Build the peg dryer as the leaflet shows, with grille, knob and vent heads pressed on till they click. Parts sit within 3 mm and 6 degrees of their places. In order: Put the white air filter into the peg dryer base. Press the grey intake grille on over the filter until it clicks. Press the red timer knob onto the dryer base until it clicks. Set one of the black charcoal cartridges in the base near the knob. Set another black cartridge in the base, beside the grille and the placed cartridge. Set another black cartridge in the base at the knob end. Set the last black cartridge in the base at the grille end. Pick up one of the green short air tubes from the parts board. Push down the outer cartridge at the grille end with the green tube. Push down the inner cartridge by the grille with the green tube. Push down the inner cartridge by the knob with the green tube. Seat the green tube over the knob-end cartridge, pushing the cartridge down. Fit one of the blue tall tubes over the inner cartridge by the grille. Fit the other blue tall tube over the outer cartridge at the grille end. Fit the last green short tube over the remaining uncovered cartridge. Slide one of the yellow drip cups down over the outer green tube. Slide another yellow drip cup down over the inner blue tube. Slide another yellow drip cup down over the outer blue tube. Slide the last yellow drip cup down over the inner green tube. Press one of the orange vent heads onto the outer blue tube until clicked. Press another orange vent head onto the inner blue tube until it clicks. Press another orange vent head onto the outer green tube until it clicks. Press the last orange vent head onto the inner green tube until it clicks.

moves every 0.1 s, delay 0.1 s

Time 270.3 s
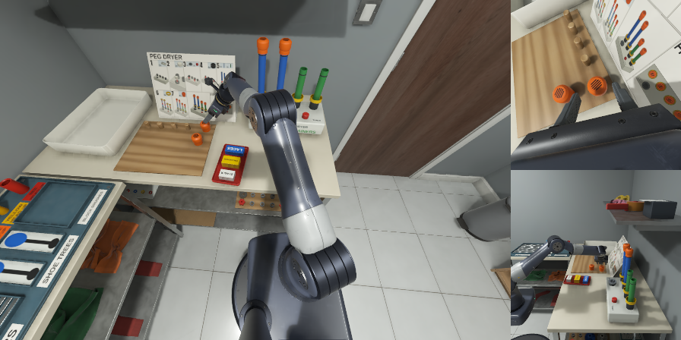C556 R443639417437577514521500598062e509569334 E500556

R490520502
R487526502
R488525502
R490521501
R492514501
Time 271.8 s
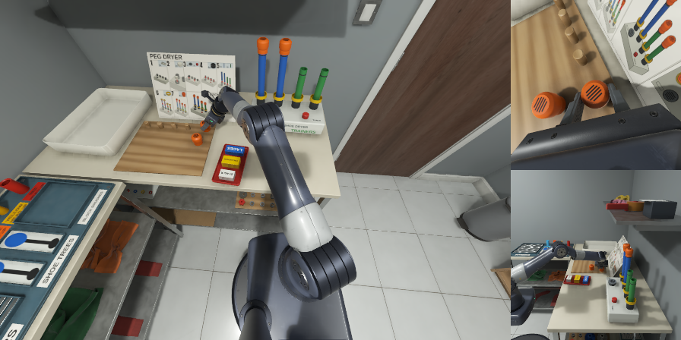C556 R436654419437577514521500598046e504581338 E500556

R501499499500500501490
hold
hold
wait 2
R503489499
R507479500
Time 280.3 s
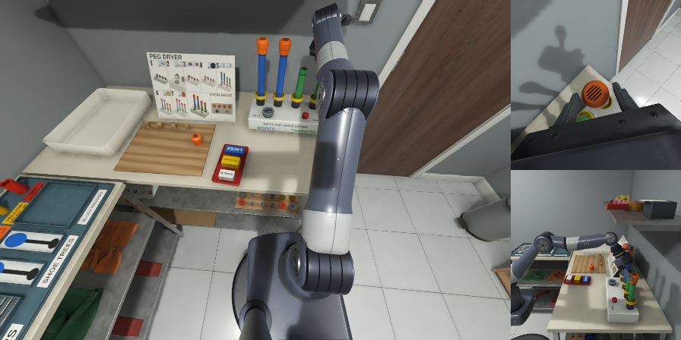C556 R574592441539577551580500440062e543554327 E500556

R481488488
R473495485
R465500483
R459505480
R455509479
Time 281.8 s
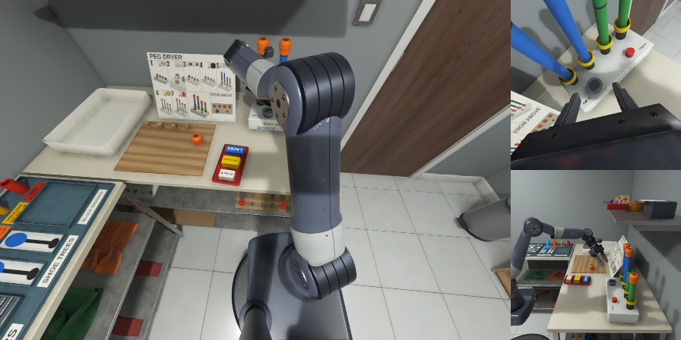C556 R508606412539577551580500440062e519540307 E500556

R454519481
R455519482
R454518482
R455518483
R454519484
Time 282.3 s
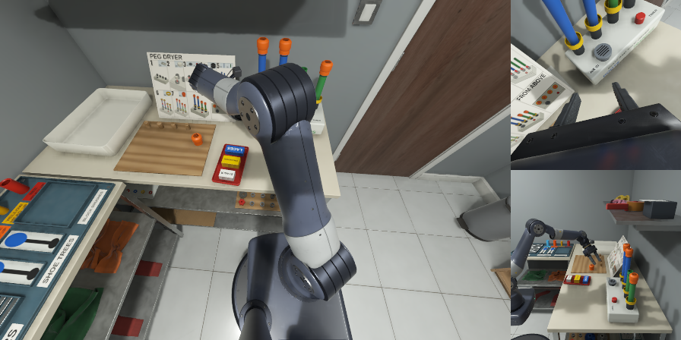C556 R483616402539577551580500440062e507544307 E500556

R454519484
R454519485
R453519486
R454518488
R453518489
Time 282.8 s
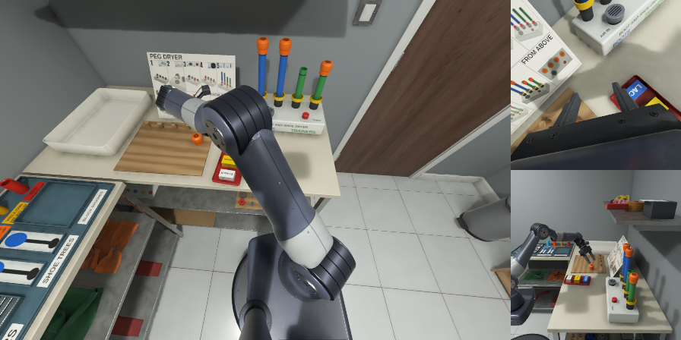C556 R457627395539577551580500440062e492553308 E500556

R453518491
R455517492
R461515494
R469512496
R477508498
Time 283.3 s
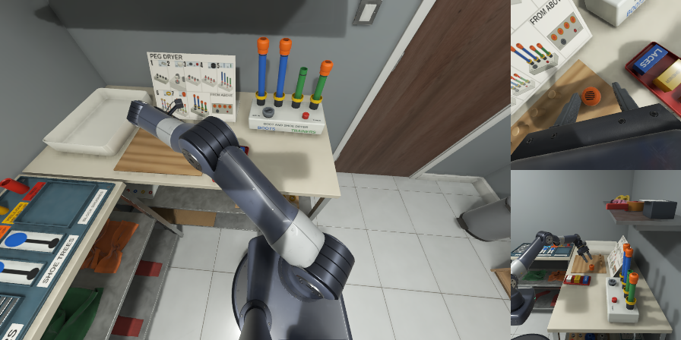C556 R433636391539577551580500440062e476570310 E500556

R484505499
R493502500
hold
hold
hold
R501499499
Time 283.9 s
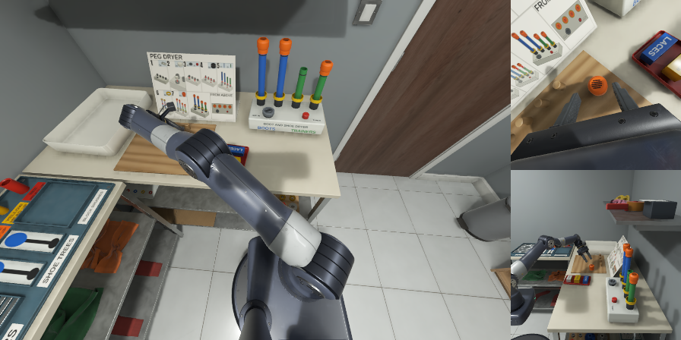C556 R427639391538577551580500440062e471579311 E500556

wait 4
R505510504
R508520509
R510526511
R510526510
R509522509
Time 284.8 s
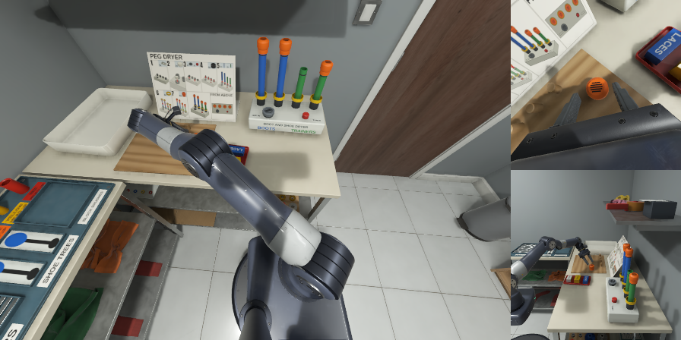C556 R429646394538577551580500440062e471582313 E500556

R507515507
R504507503
hold
hold
hold
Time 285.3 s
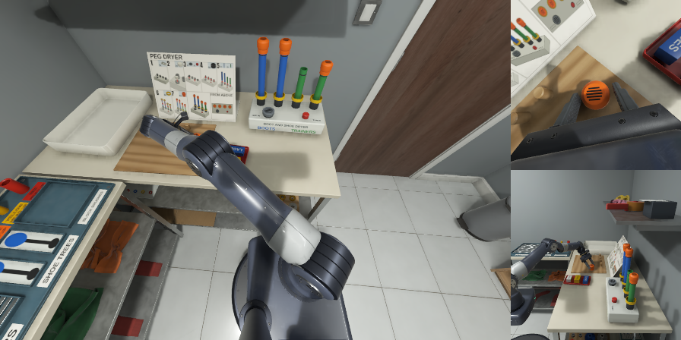C556 R432654397538577551580500440062e472585315 E500556

R501498499500500500460
R501499499500500500460
R501499499500500500460
R501499499500500500460
R501499499501500500490
R501499499501500500490
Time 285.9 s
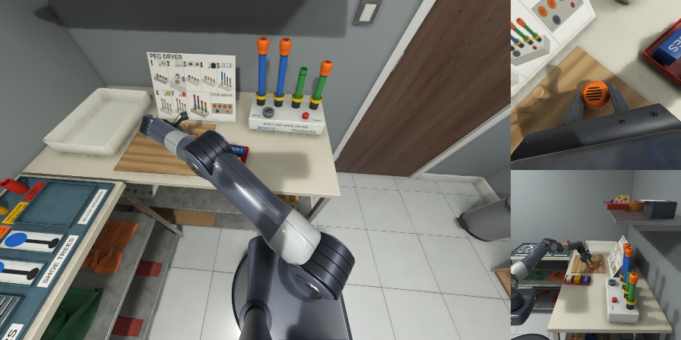C556 R432654397538577551580500440046e472585315 E500556

R501499499500500500490
hold
hold
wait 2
R503489500
R507479501
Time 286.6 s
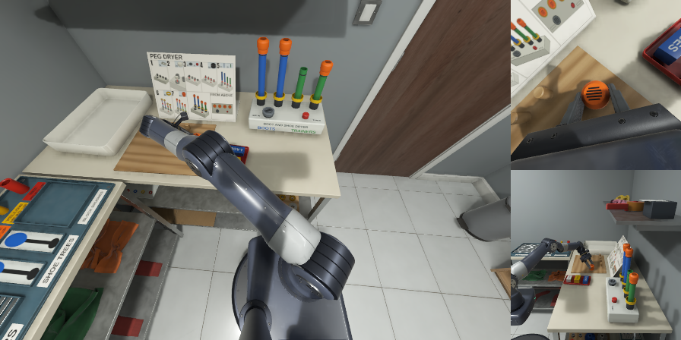C556 R432653397539577551580500440046e472584315 E500556

R518473504500499500500
R530472508500498500500
R539471511500496501500
R543471512500495500500
R544472512500494500500
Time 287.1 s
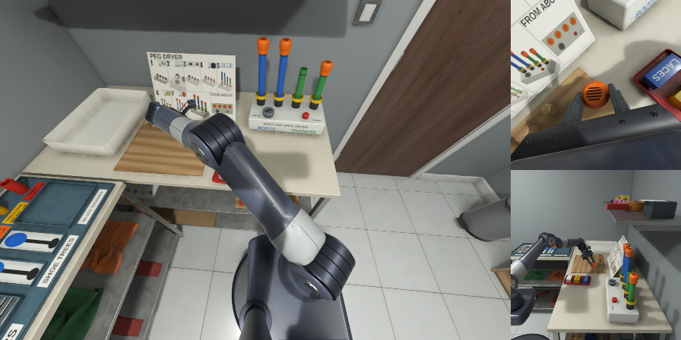C556 R446639401536577553583500444046e484565314 E500556

R544474513500493500500
R545474513500493500500
R546474513500492500500
R546475513500492500500
R546476513500492500500
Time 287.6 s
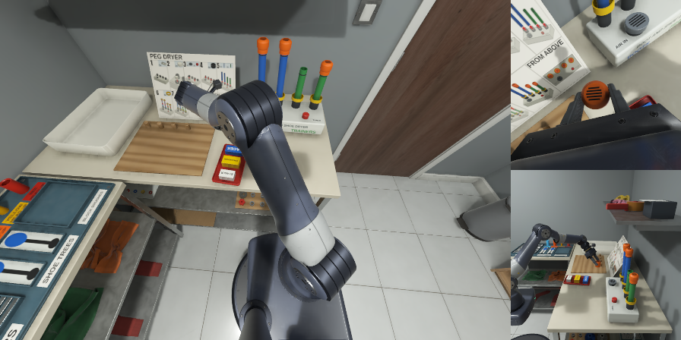C556 R468627408529577557589500455046e499551312 E500556

R546476513500491500500
R546475513500490500500
R546475513500491500500
R546476513500491500500
R546477513500491500500
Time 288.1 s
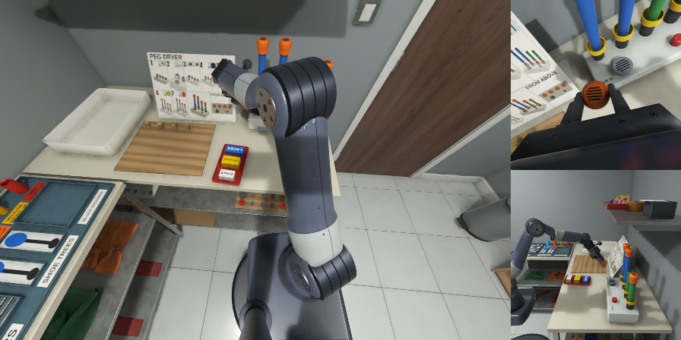C556 R492614416519577561596500471046e515541308 E500556

R546477514500491500500
R545476515500491500500
R545477515500491500500
R545478515501491499500
R545478516501492499500
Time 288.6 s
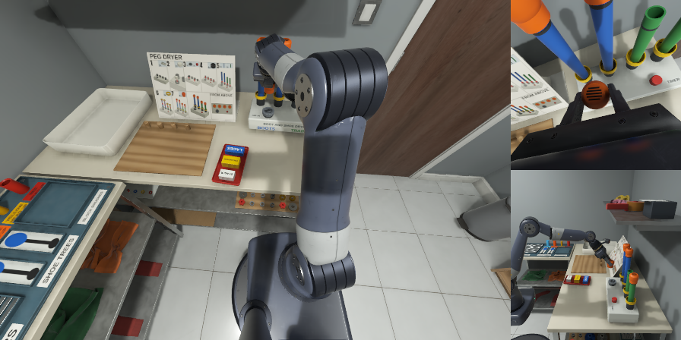C556 R517601424507577563599500488046e528538306 E500556

R545478518500492500500
R543480519500493500500
R541482520500494500500
R537484520500495500500
R530488520501496500500
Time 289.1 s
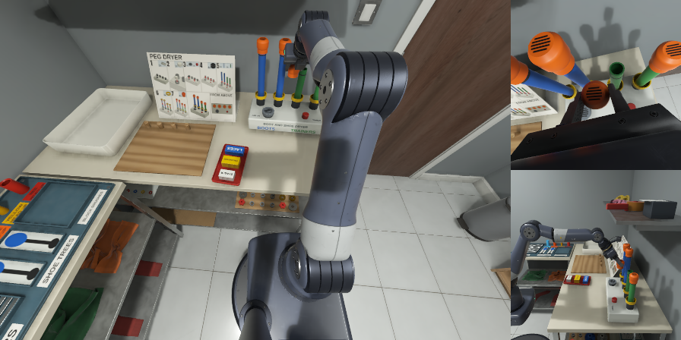C556 R540591434499577564600500502046e539541313 E500556

R523491520501497499500
R515495517
R509498514500500500500
R504499507
hold
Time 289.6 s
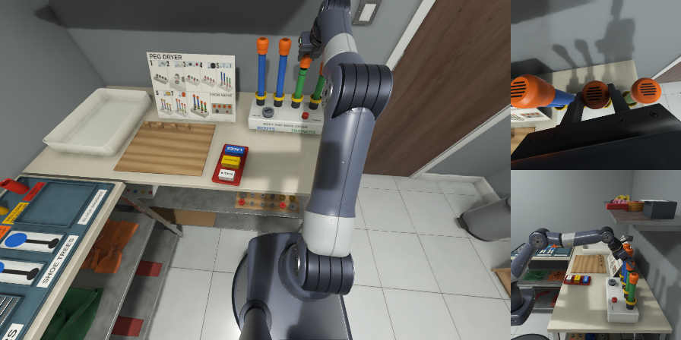C556 R551587444496577564600500507046e544550323 E500556

hold
R500499499
hold
hold
hold
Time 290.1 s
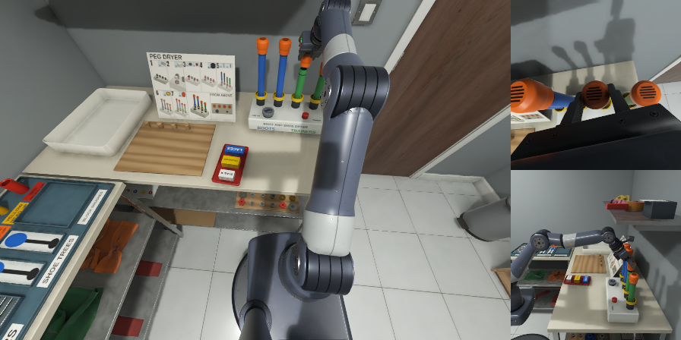C556 R551587445496577564600500506046e544551324 E500556

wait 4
R499504499
R498509499
R499509499
R500506499
R500505499
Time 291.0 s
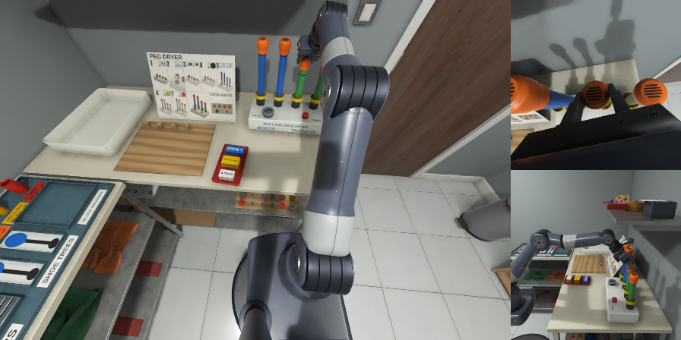C556 R551591445496577564600500506046e544551324 E500556

R500506499
R501507498
R501510498
R501512499
R501513500
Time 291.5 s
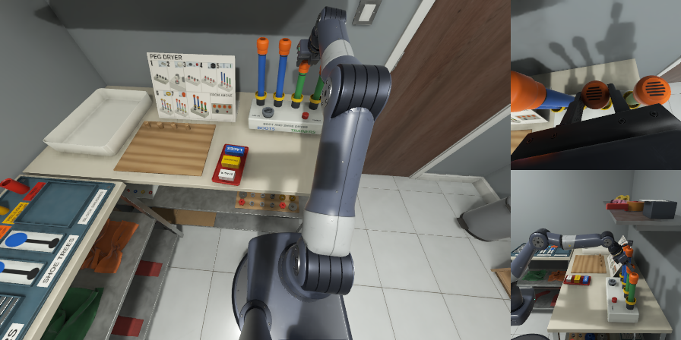C556 R551593445496576565600500506046e544550324 E500556

R501516499
R501519499
R501522500
R501524500
R500522501
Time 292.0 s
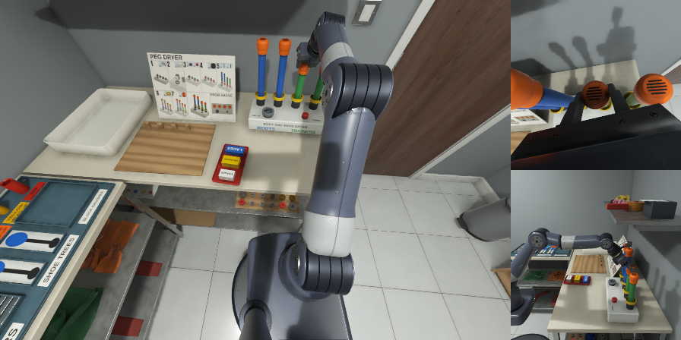C556 R551594445496575567600500506046e544549323 E500556

hold
R501521500
R501521500
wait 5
R501516500
R501511500
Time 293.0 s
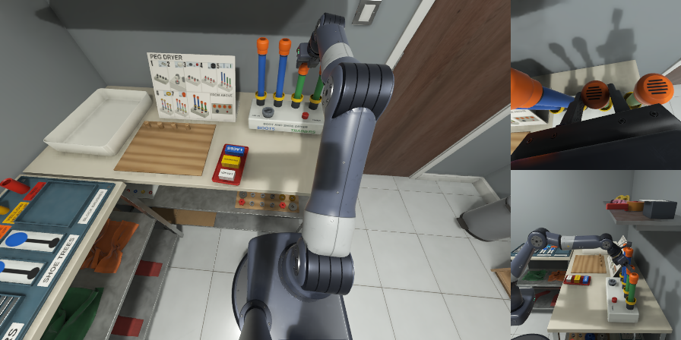C556 R551594445496574567600500506046e544549323 E500556

R500506500
R500501500
R500500499
hold
hold
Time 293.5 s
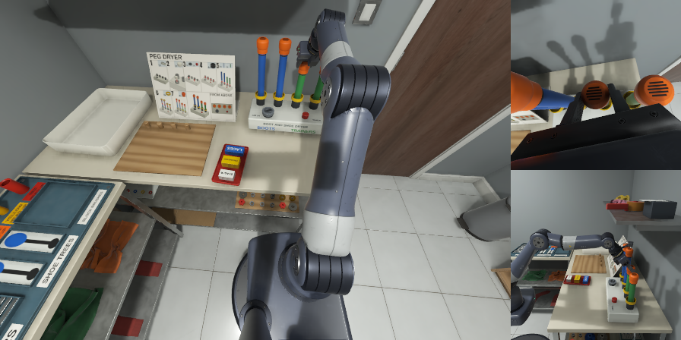C556 R551594445496577564600500506046e544550323 E500556

R501500498499500500534
hold
hold
hold
hold
R500499499
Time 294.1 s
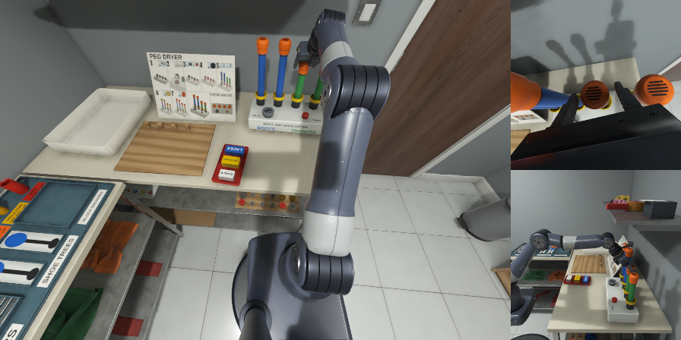C556 R551594445496577564600500506074e544551324 E500556

hold
hold
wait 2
R501490496
R501480492
R501475483
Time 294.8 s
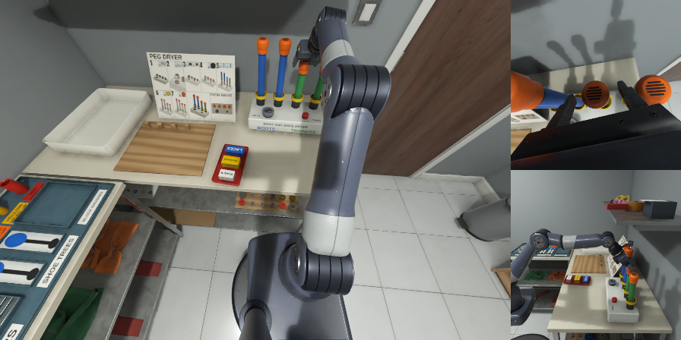C556 R551592444496577563600500506080e544550323 E500556

R502478476
R503480471
R503483469
R503483464
R502483461
